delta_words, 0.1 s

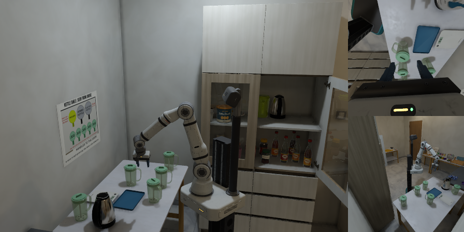R -221 869 1845, 5 93 38, -99 1 12, 60. Base. Camera 1255, 0 27 96, 100 1 0

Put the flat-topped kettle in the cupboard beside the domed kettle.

R right 0 B518500504
